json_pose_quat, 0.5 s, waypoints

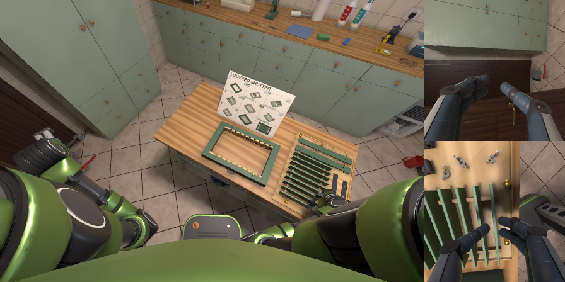R 231 -491 87, 0 0 -100, -87 49 0, 14, tips 0 -16 145, 12 15 146, -12 15 146. L 391 590 422, 64 72 -26, -20 -17 -96, 20, tips 0 19 146, 12 -18 147, -12 -18 147. Base. Camera 98 2 931, 49 1 -87, 2 -100 0
{"right": {"position": [0.231, -0.491, 0.087], "rotation": [0.000, 0.506, -0.862, -0.001], "gripper": 0.014, "thumb": [0.000, -0.016, 0.145], "index": [0.012, 0.015, 0.146], "middle": [-0.012, 0.015, 0.146]}, "left": {"position": [0.391, 0.590, 0.422], "rotation": [0.573, -0.736, 0.298, -0.205], "gripper": 0.020, "thumb": [0.000, 0.019, 0.146], "index": [0.012, -0.018, 0.147], "middle": [-0.012, -0.018, 0.147]}, "base": [0.000, 0.000, 0.000]}

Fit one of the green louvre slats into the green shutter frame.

{"right": {"position": [0.231, -0.491, 0.047], "rotation": [0.003, 0.502, -0.865, 0.002], "gripper": 0.013, "thumb": [0.000, -0.014, 0.145], "index": [0.012, 0.013, 0.146], "middle": [-0.012, 0.013, 0.146]}}
